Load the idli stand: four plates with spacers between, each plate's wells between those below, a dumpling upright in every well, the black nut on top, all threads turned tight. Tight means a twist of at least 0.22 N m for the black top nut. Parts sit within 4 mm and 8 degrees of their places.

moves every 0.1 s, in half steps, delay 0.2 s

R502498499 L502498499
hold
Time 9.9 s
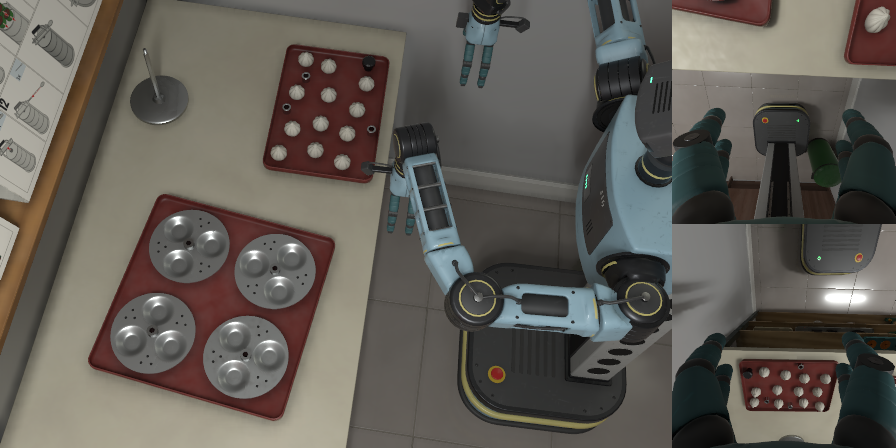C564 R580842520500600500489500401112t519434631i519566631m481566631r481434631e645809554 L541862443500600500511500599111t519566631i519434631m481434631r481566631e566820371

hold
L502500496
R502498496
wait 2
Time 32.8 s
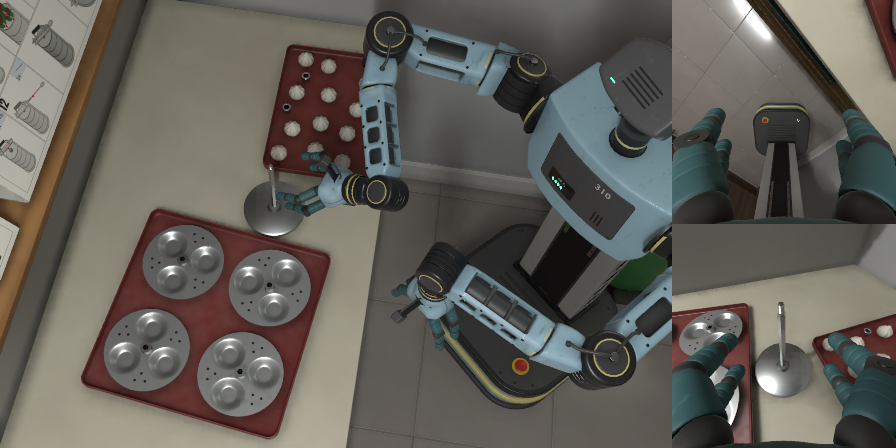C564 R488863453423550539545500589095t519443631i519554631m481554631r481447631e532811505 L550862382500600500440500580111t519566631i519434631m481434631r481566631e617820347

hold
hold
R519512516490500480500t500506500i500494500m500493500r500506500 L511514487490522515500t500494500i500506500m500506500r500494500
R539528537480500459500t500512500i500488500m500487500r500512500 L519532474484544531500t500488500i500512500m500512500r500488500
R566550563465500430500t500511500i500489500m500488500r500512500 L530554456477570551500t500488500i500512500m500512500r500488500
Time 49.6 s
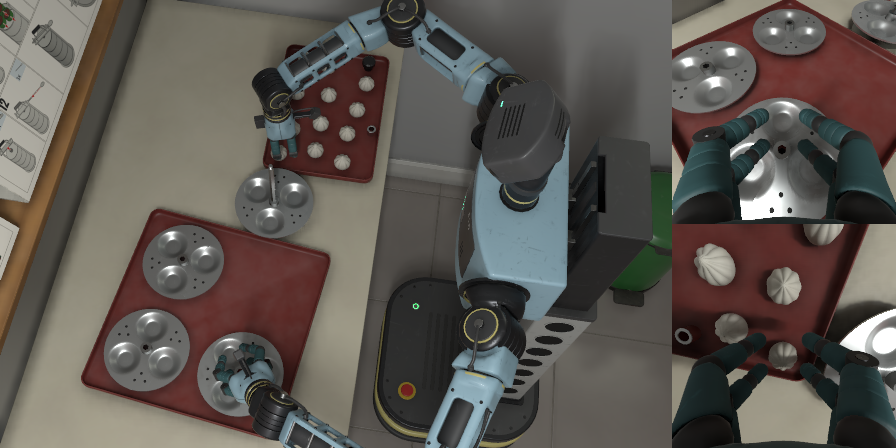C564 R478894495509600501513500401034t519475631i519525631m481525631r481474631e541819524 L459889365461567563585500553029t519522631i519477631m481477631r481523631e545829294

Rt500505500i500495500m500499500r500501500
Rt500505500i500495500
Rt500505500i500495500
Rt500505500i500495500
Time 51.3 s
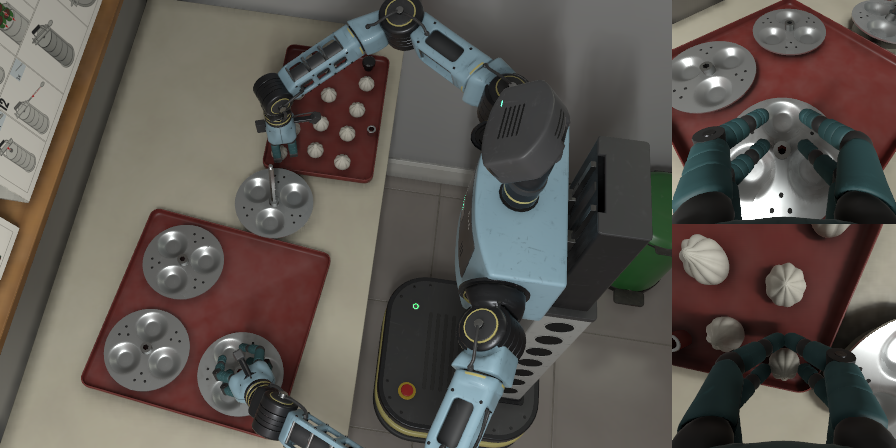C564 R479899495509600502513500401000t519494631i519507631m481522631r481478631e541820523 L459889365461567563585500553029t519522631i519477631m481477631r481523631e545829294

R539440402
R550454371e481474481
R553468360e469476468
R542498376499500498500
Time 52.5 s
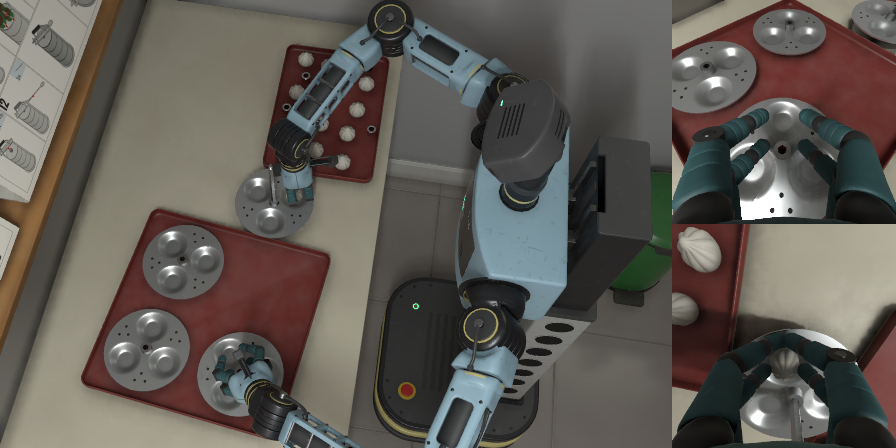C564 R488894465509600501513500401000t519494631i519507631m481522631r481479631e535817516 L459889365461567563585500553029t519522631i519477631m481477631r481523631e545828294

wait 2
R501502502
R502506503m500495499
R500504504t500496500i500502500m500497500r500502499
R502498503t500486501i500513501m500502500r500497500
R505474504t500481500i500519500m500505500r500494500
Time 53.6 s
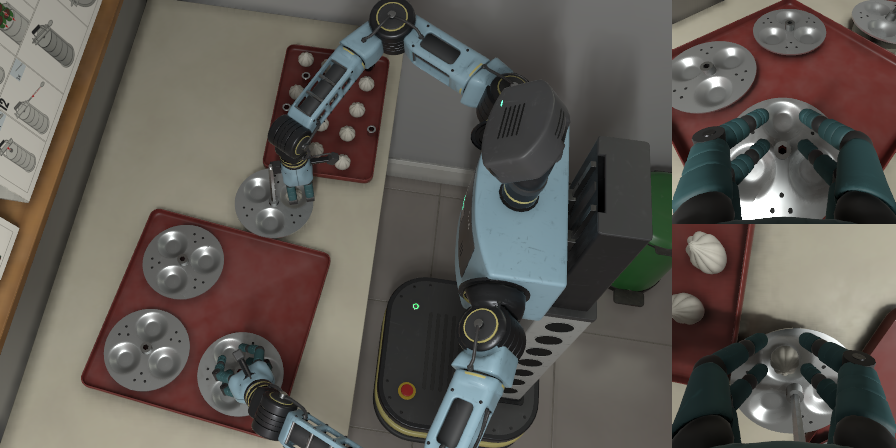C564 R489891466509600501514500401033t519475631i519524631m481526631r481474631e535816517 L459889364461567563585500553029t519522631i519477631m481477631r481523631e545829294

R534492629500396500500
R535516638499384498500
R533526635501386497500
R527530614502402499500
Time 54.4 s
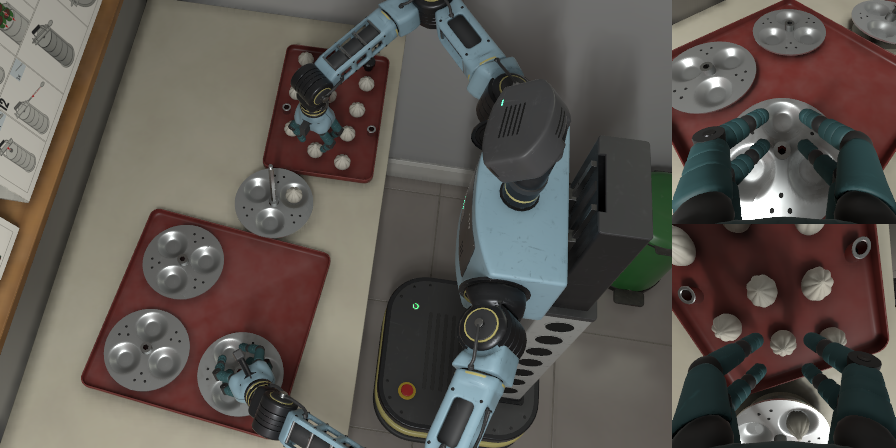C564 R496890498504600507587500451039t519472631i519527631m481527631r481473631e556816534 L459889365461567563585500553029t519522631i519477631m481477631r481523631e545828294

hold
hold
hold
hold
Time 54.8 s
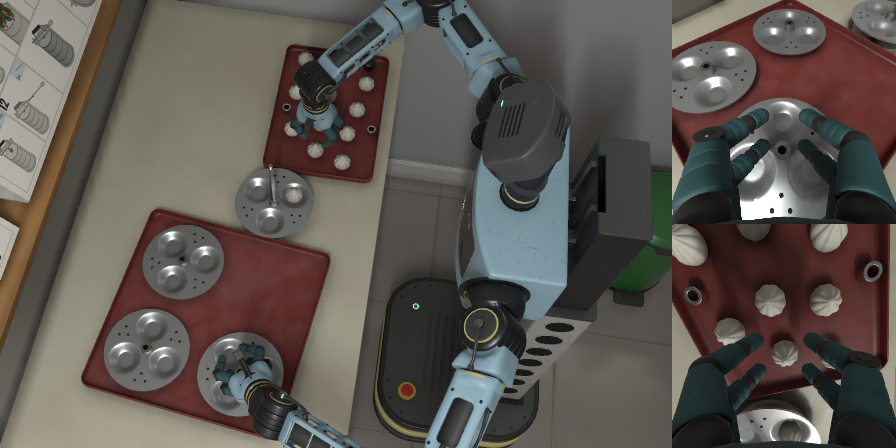C564 R497891501503600508592500462039t519472631i519527631m481527631r481473631e559816535 L459889365461567563585500553029t519522631i519477631m481477631r481523631e545829294

R502518499
R502536499t500505500i500495500m500495500r500505500
R503550498
R504550500t500505500m500495500r500505500
R504536500500500500500t500505500i500495500m500495500r500505500
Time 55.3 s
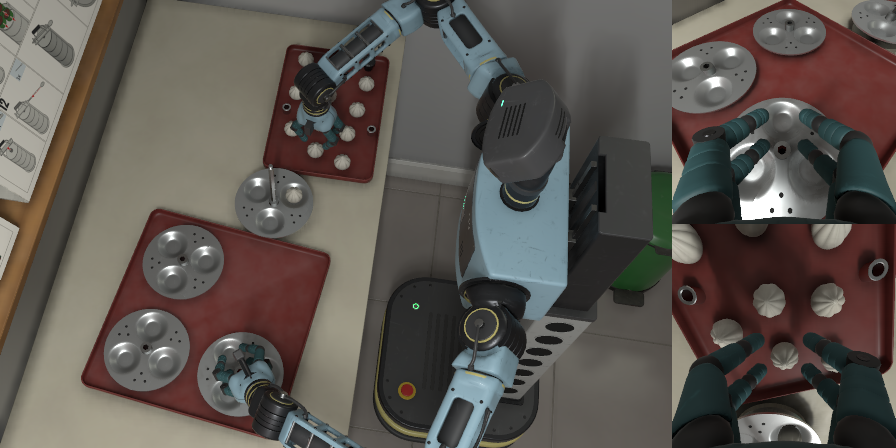C564 R497893501503600508592500462037t519473631i519526631m481527631r481473631e558816535 L459889365461567563585500553029t519522631i519477631m481477631r481523631e545829294

Rt500505500i500496500m500495500r500505500
R503508501t500505500i500496500m500501500r500501500
Rt500505500i500496500m500501500r500501500
Rt500505500i500496500
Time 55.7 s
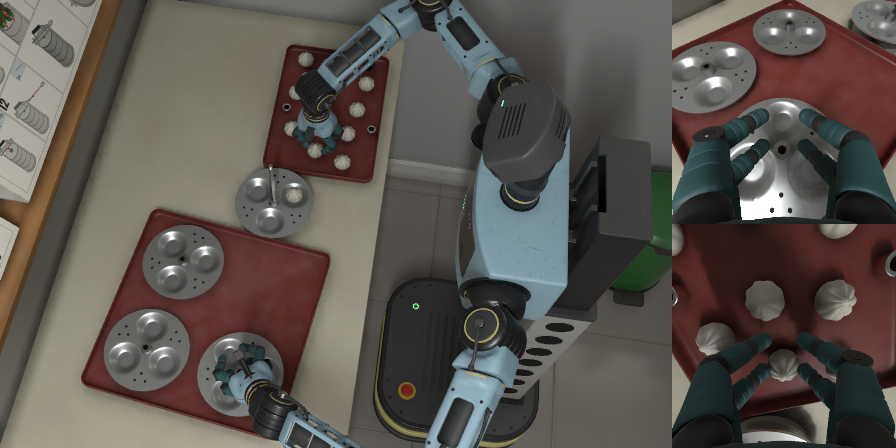C564 R498899501503600508592500462023t519481631i519520631m481522631r481477631e557818535 L459889365461567563585500553029t519522631i519477631m481477631r481523631e545829294

Rt500505500i500496500
Rt500505500i500496500
Rt500505500i500496500
Rt500505500i500496500
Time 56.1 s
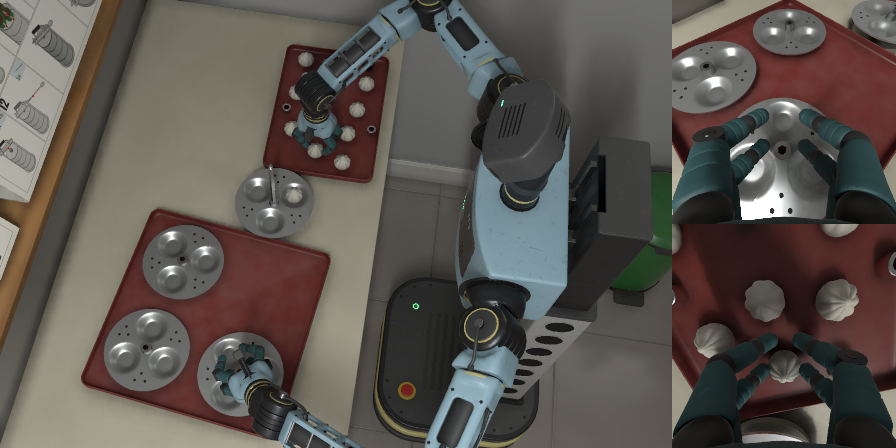C564 R497900501503600508592500462012t519487631i519516631m481524631r481477631e557819535 L459889365461567563585500553029t519522631i519477631m481477631r481523631e545829294

Rt500505500i500496500
Rt500505500i500496500
Ri500496500
Rt500501499i500498499m500496499r500505499
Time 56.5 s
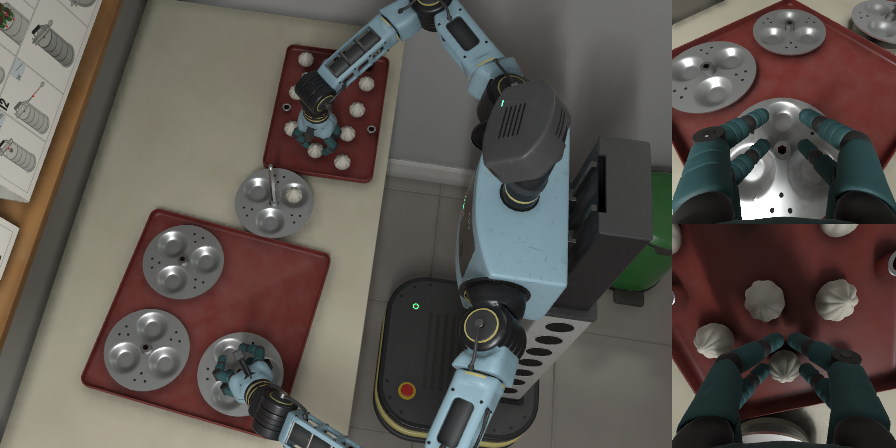C564 R498900501503600508592500462002t519493631i519511631m481524631r481477631e557819535 L459889365461567563585500553029t519522631i519477631m481477631r481523631e545829294

Rt500503498i500494497m500491498r500510497
Ri500494497
Ri500496498m500492498r500508498
Rt500501499i500498499m500495499r500505499
hold
Ri500498499
R501498502t500501500
R501490502
R499474498500498500500
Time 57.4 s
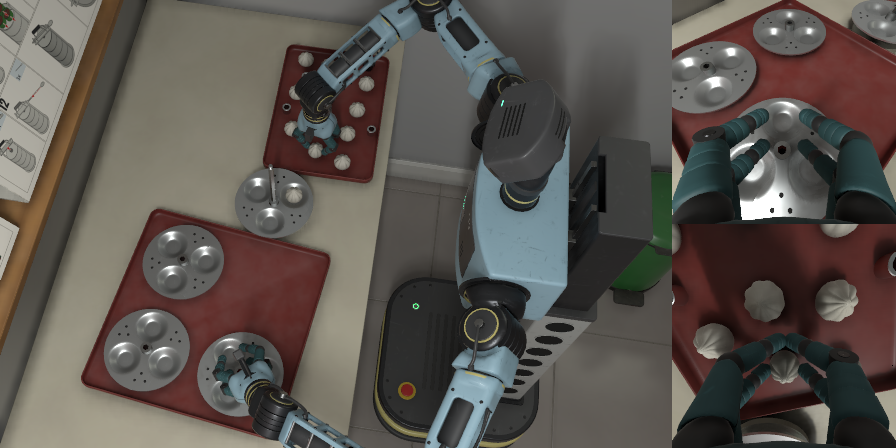C564 R498900501503600508592500462000t519495630i519508630m481523631r481478631e557819535 L459889365461567563585500553029t519522631i519477631m481477631r481523631e545829294

R490448492500490500500
R472432477500472500500
R437436450500440500500
R403450425500408500500e411476442
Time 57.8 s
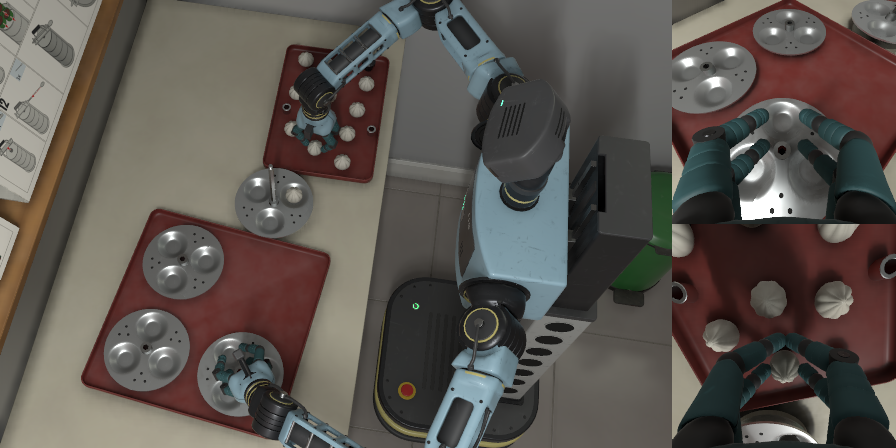C564 R497897501503600508593500463000t519495630i519509630m481523631r481478631e557818535 L459889365461567563585500553029t519522631i519477631m481477631r481523631e545829294

R377466406500384500500
R365474397500372500500
R361478395498368501500
R372488397499374503500
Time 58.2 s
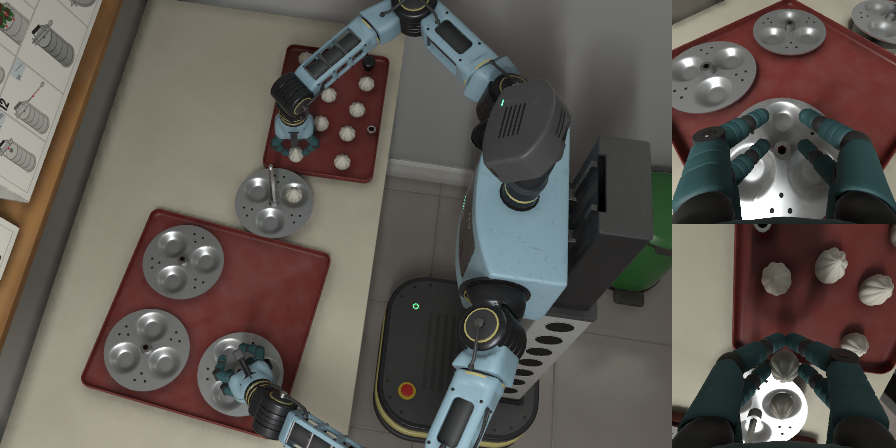C564 R482888490500600509599499511000t519495630i519509630m481523631r481479631e546814528 L459889365461567563585500553029t519522631i519477631m481477631r481523631e545829294

R401514410499394503500
R436538429499422503500
R469552456499454503500
R489548478
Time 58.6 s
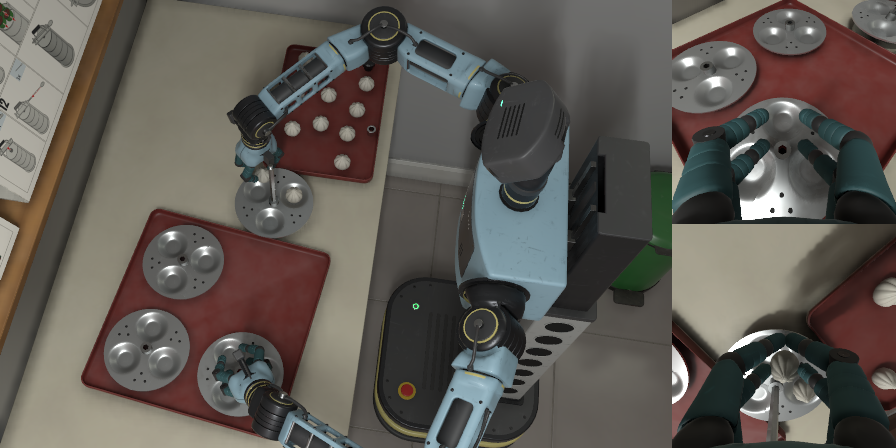C564 R462887474496600507572498569000t519495630i519509630m481523631r481479631e531816511 L459889364461567563585500553029t519522631i519477631m481477631r481523631e545828294

R500534493
hold
R503506501
hold
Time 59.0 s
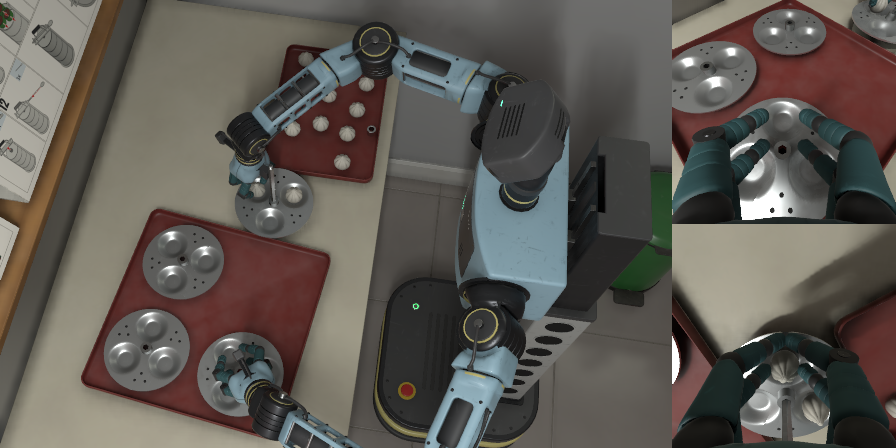C564 R460894470494600506561499579000t519495630i519509630m481523631r481479631e527820505 L459889364461567563585500553029t519522631i519477631m481477631r481523631e545828294

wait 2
R501502502
R501504502m500496499
Rt500496500i500503500m500498499r500502499
R502496503t500485501i500512501m500502500r500497500
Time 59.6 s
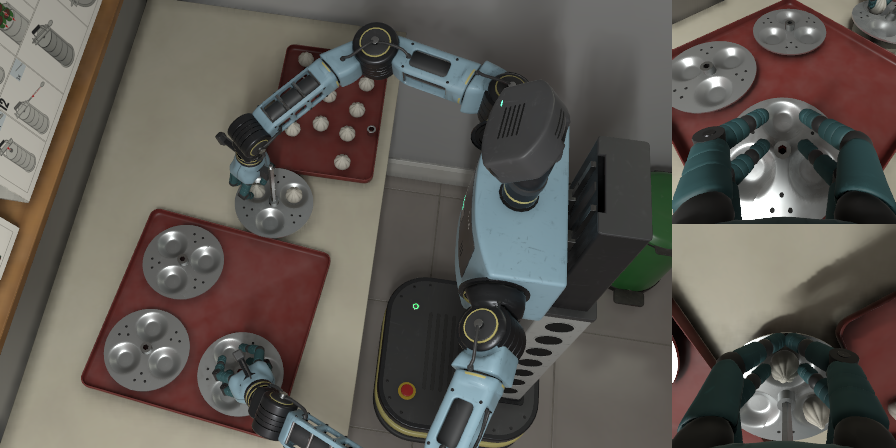C564 R460895470494600506561499579000t519495630i519509630m481523631r481479631e527820505 L459889364461567563585500553029t519522631i519477631m481477631r481523631e545828294

R500470507t500484500i500518501m500504500r500494500
R501442513498498501500t500483500i500516501m500505500r500494500
R524422539498490501500r500496500
R552418567500478500500m500502500
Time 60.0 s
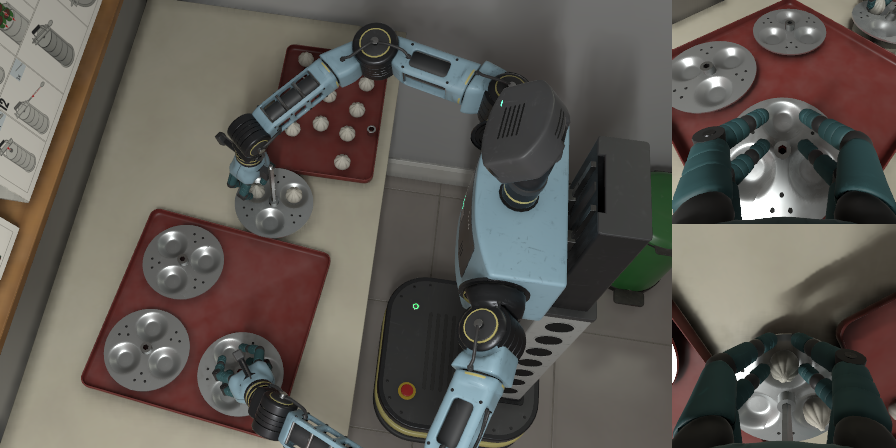C564 R460895470494600506561499579012t519486631i519515631m481524631r481477631e527820505 L459889364461567563585500553029t519522631i519477631m481477631r481523631e545828294

R592434587500468500500
R621458591500460500500e606470616
R644488579499456498500
R655514563501454497500
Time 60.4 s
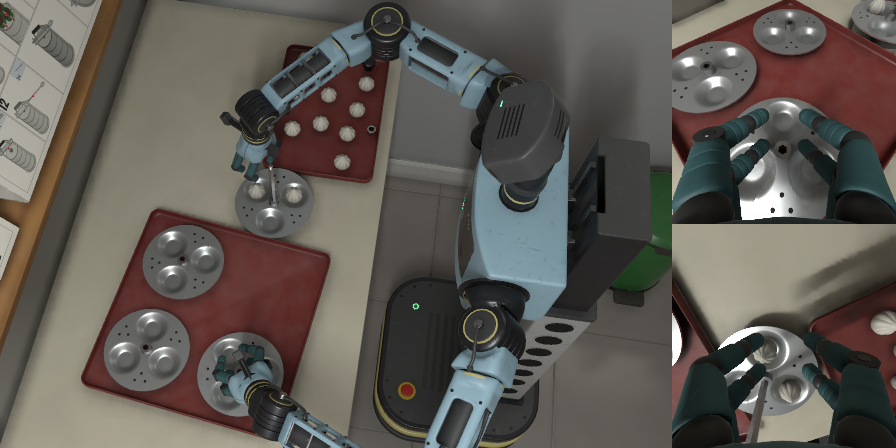C564 R465882478492600505554500584038t519473631i519527631m481528631r481472631e534814515 L459889364461567563585500553029t519522631i519477631m481477631r481523631e545828294

R659538542500454496500
R653552524501458497500
R632556509499464498500
R603548500499472498500
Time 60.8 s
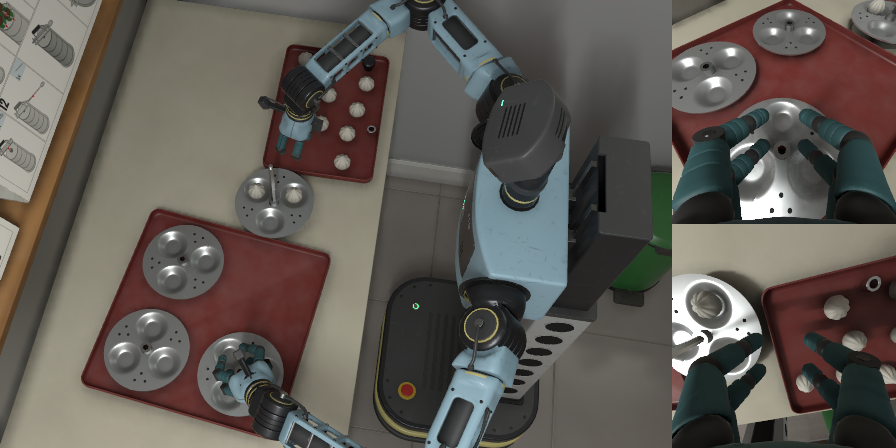C564 R488882489491600503532500595039t519473631i519528631m481528631r481472631e553813532 L459889365461567563585500553029t519522631i519477631m481477631r481523631e545829294

R566534497
hold
hold
hold
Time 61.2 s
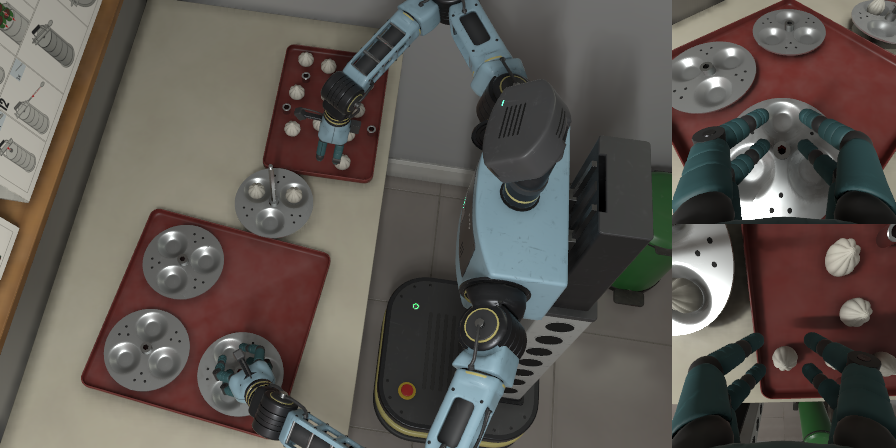C564 R505890490490600501516500599039t519473631i519528631m481528631r481472631e566817539 L459889365461567563585500553029t519522631i519477631m481477631r481523631e545829294

hold
hold
R503518501
R505536501t500504500i500495500m500495500r500505500
R505550501
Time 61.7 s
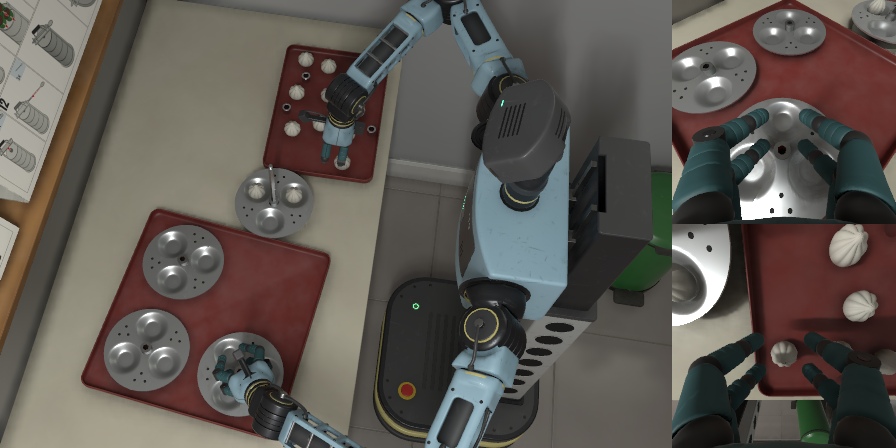C564 R507891490491600501515500599039t519473631i519528631m481528631r481472631e567818539 L459889365461567563585500553029t519522631i519477631m481477631r481523631e545829294

R505550501t500504500i500495500r500505500
R503536501t500504500i500495500m500496500r500505500
Rt500504500i500495500m500496500r500505500
Rt500504500i500495500m500501500r500499500
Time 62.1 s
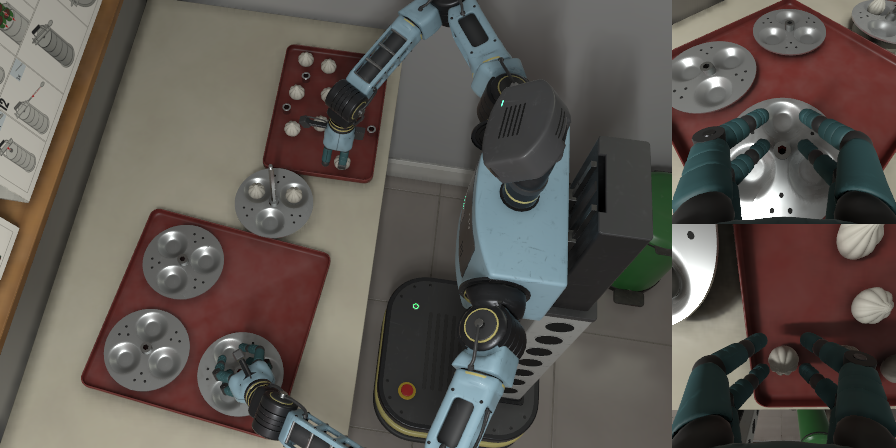C564 R507898490492600501515500599031t519477631i519523631m481523631r481477631e566819538 L459889365461567563585500553029t519522631i519477631m481477631r481523631e545829294

R503504501t500504500i500495500r500499500
Rt500504500i500495500
Rt500504500i500495500
Rt500504500i500495500
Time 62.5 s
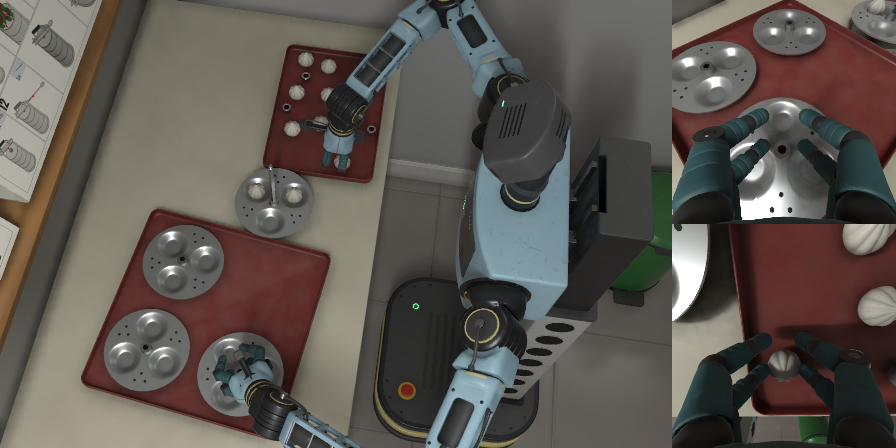C564 R507900490492600501515500599020t519481631i519518631m481524631r481476631e565820538 L459889364461567563585500553029t519522631i519477631m481477631r481523631e545829294

Rt500504500i500495500
Rt500504500i500495500
Rt500504500i500495500
Rt500504500i500495500
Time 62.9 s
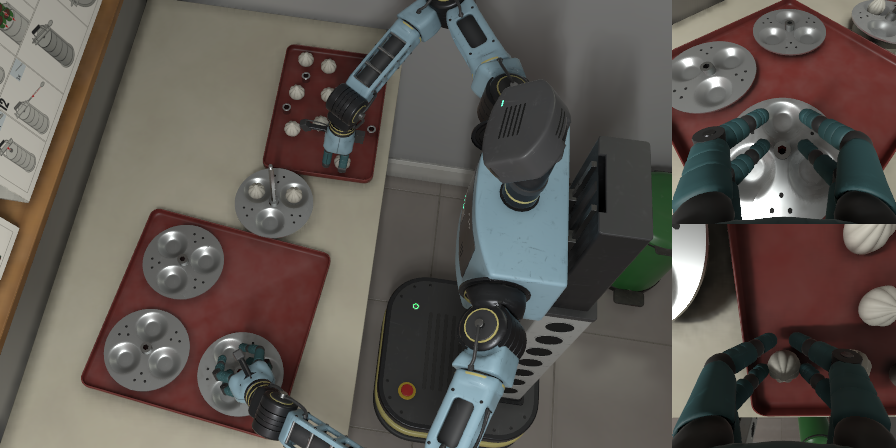C564 R507900490491600501515500599011t519486631i519513631m481524631r481476631e565820538 L459889365461567563585500553029t519522631i519477631m481477631r481523631e545829294

Rt500504500i500495500
Rt500504500
Rt500504500
Rt500502499i500496498m500496499r500505499
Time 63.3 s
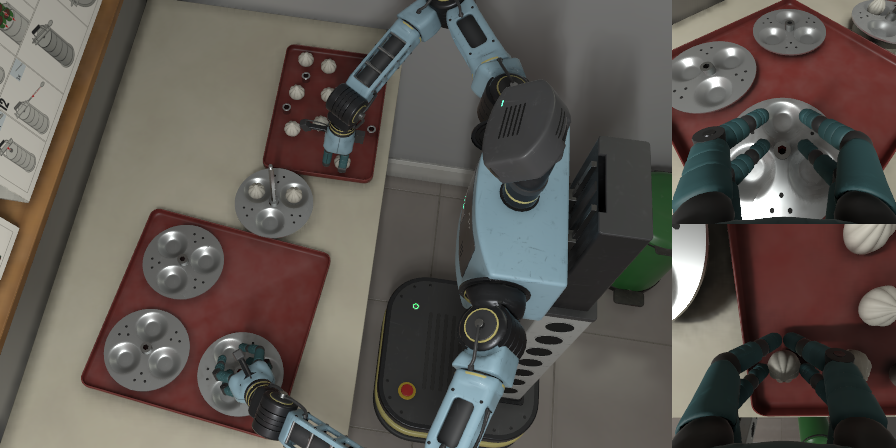C564 R507900490491600501515500599000t519491631i519506631m481524631r481476631e565820538 L459889365461567563585500553029t519522631i519477631m481477631r481523631e545829294

Ri500494497m500495499r500506499
hold
Rt500502499
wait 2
R501492502e496490500
R502482499
R500458493500496500500
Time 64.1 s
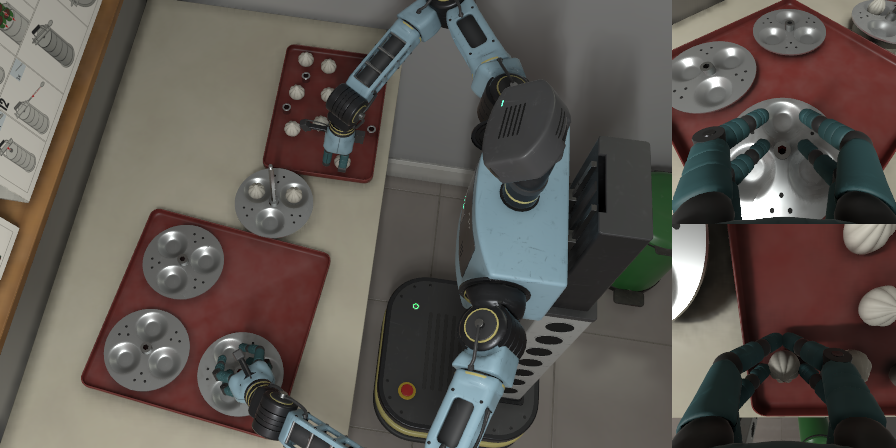C564 R507900490491600501515500599000t519492631i519505631m481523631r481477631e565820538 L459889365461567563585500553029t519522631i519477631m481477631r481523631e545829294

R499438479500488500500
R494436443500466500500
R487448402500444500500r500504499
R482466366500422500500
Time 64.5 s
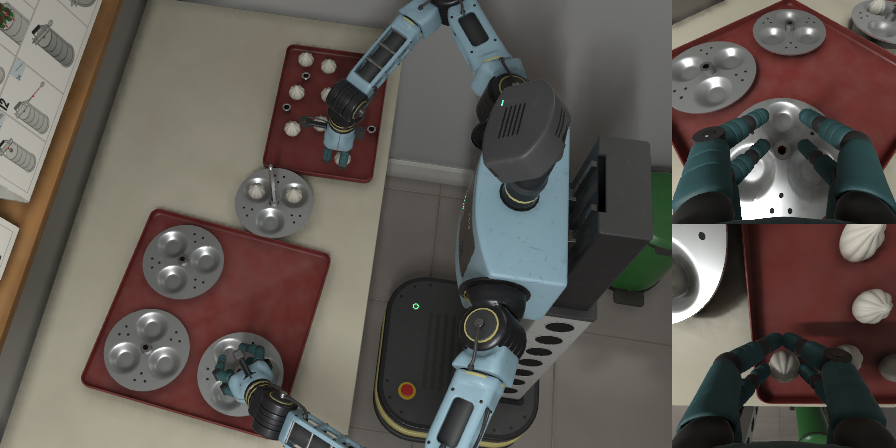C564 R507894489491600501511500599000t519492631i519505631m481523631r481478631e566818538 L459889365461567563585500553029t519522631i519477631m481477631r481523631e545829294

R475478347500410500500e378482429
R463482342499400498500
R448484345499392498500
R422486360497384499500
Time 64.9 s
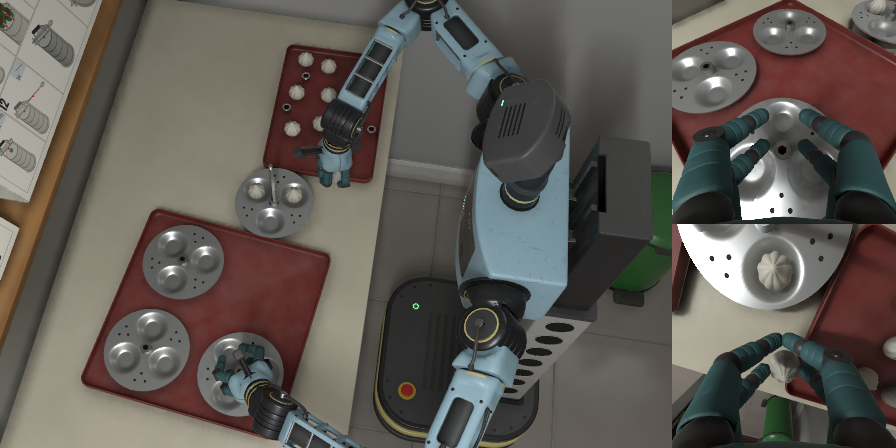C564 R504888468492600498471499596000t519492631i519505631m481523631r481478631e553815532 L459889365461567563585500553029t519522631i519477631m481477631r481523631e545829295

R397486377498378501500t500502499i500496498
R372486412497380502500
R358490443497388502500
R378514480497414502500
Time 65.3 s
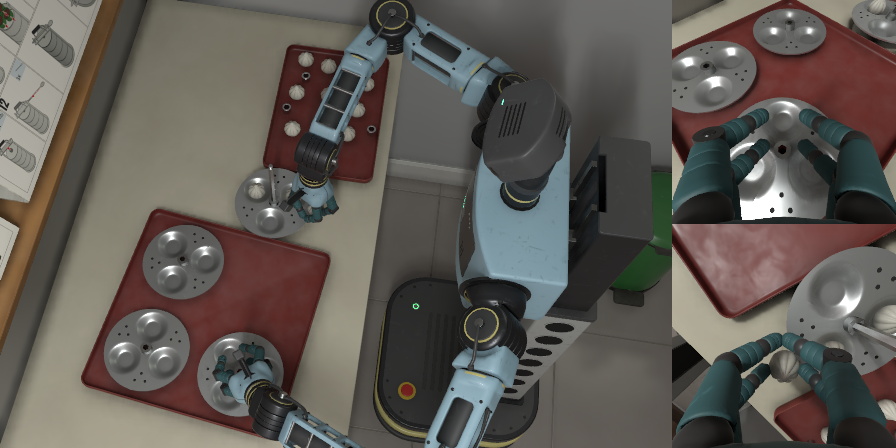C564 R494886449495600495426500567000t519492631i519505631m481523631r481478631e534814516 L459889364461567563585500553029t519522631i519477631m481477631r481523631e544828295

R410540506497440502500
R449554517499466503500
R477554516499484503500
R493538511
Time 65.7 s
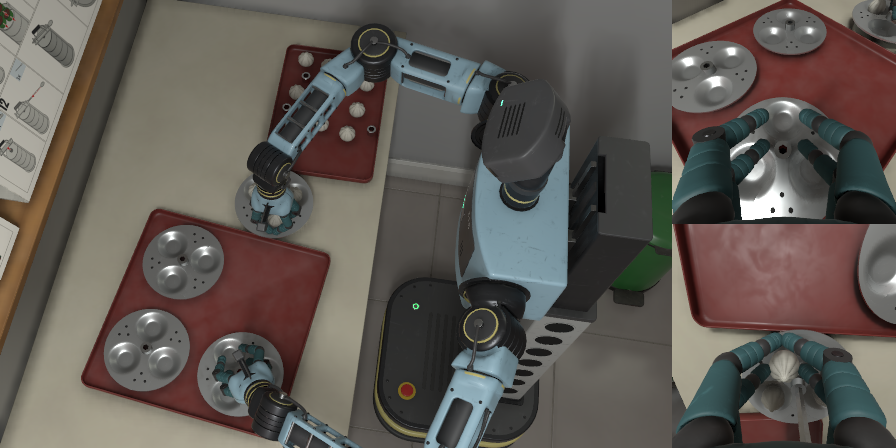C564 R473888442500600492402501518000t519492631i519505631m481523631r481478631e526818502 L459889364461567563585500553029t519522631i519477631m481477631r481523631e544828295

Rt500501499
hold
hold
hold
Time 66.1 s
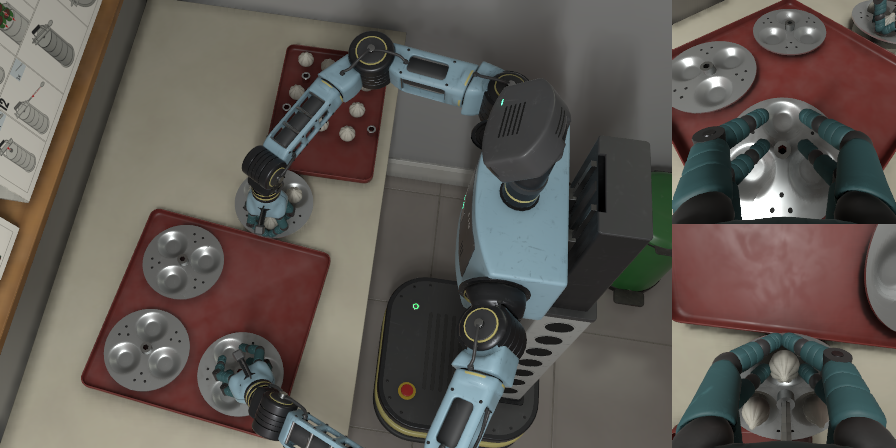C564 R471894443499600492401500513000t519492630i519505631m481523631r481478631e525822500 L459889364461567563585500553029t519522631i519477631m481477631r481523631e545828295

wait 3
R501502502
R501506502i500497498
R501504502t500497500i500503499m500498499r500502499
R500496500t500487501i500515501m500502500r500498500
R500468496t500482501i500522501m500504500r500495500
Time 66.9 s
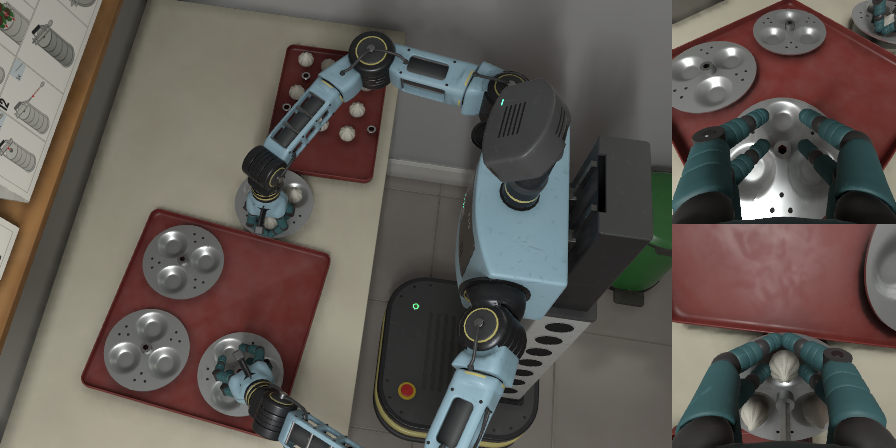C564 R471895443499600492401500514000t519491630i519505630m481523631r481478631e525822500 L459889364461567563585500553029t519522631i519477631m481477631r481523631e545828295

R490440492498506501500t500491500i500513501m500498500r500502500
R451430500490532503500t500497500i500507500m500498500r500501500
R410438517481560507500r500502500
R390456562472592512500
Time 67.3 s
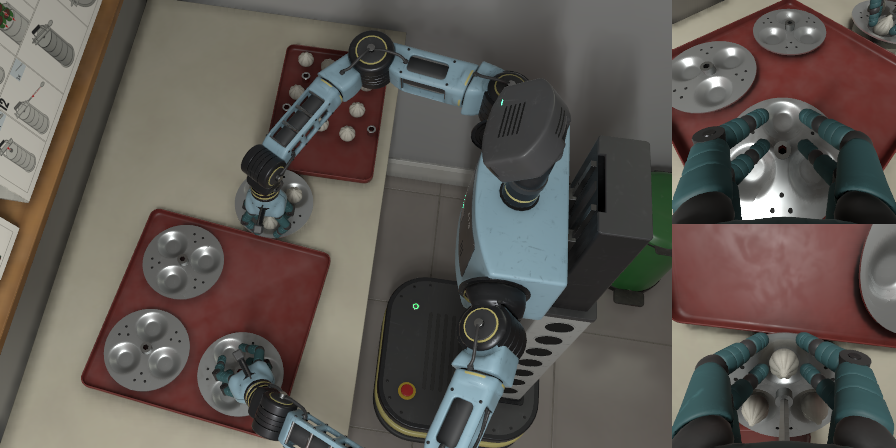C564 R471893443499600492401500514026t519478631i519520631m481525631r481475631e525821500 L459889364461567563585500553029t519522631i519477631m481477631r481523631e545828295

R398472606466610518500
R432486646468616524500e551494600
R467492670473612528500e574492621
R501498679479606531500
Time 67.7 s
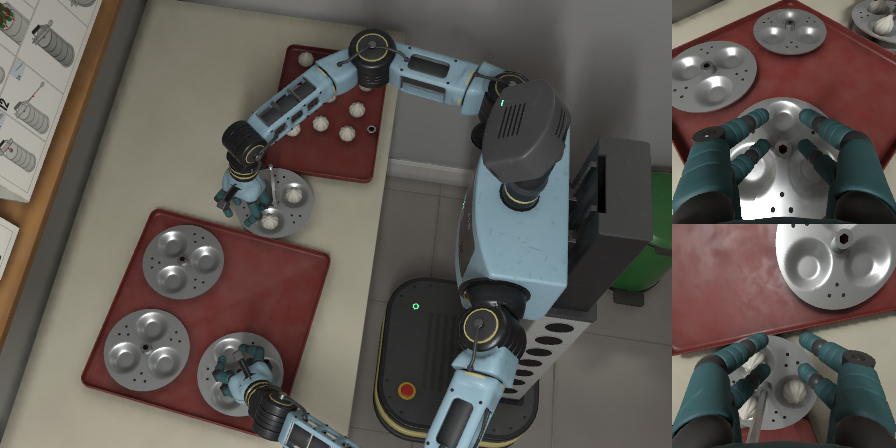C564 R455883449489598482415500552029t519477631i519523631m481523631r481477631e525820501 L459889364461567563585500553029t519522631i519477631m481477631r481523631e544828295

R526502678484600531500
R545508674489598532500
R560512667492598533500
R573516662496598533500
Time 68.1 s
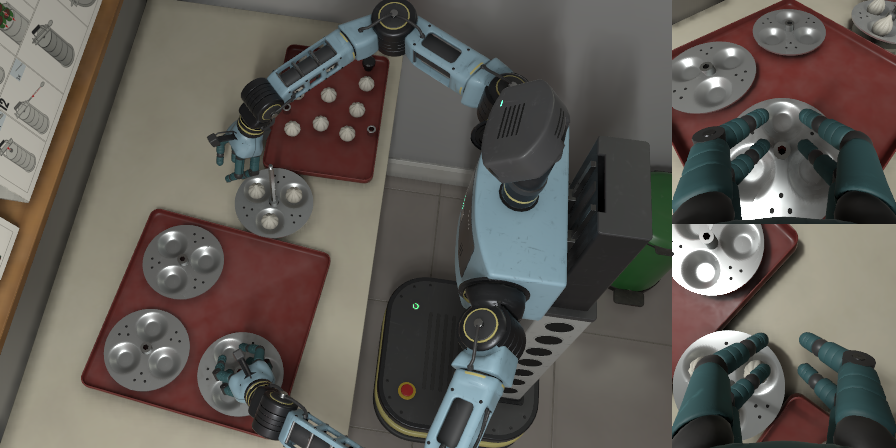C564 R451882476462591484459499591029t519477631i519523631m481523631r481477631e538818521 L459889365461567563585500553029t519522631i519477631m481477631r481523631e545829294

R583518656501598532500
R592522648505598532500
R596524638510594529500
R585520617513580525500
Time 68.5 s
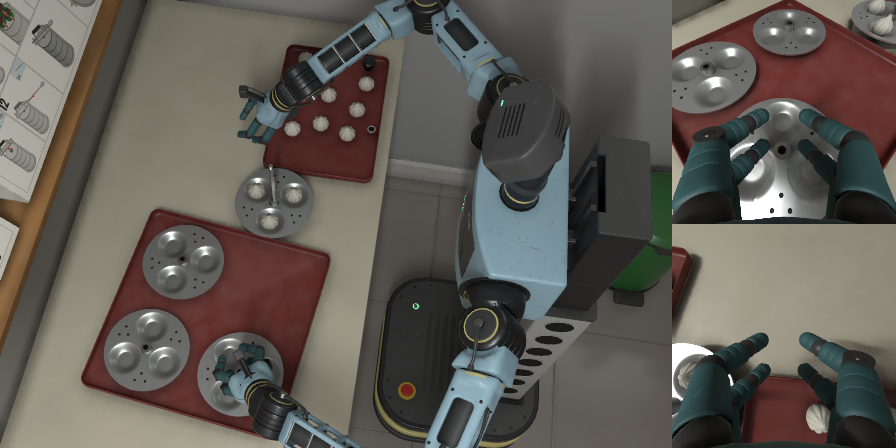C564 R459884500445584503505500600029t519477631i519523631m481523631r481477631e557819534 L459889365461567563585500553029t519522631i519477631m481477631r481523631e545829294

R569516591511564519500
R544510557509542511500
R523506530506522506500
R509502511
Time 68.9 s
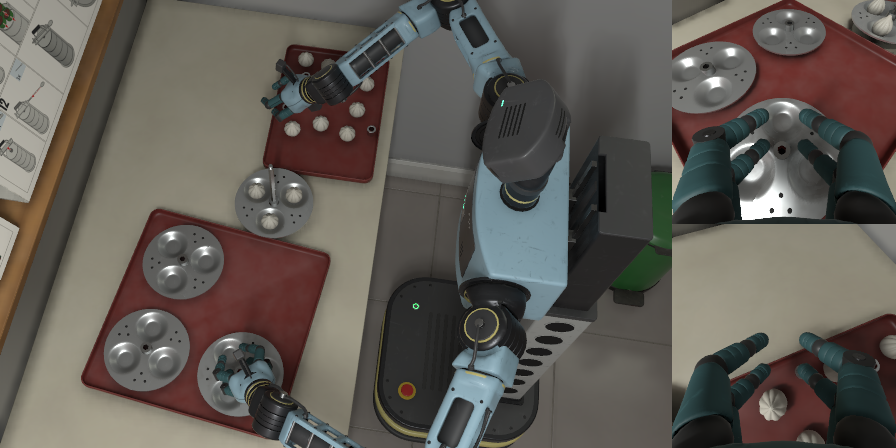C564 R474888523442573537554500584029t519477631i519523631m481523631r481477631e568823539 L459889365461567563585500553029t519522631i519477631m481477631r481523631e545829294

hold
hold
hold
R503522501500510500500e477500493
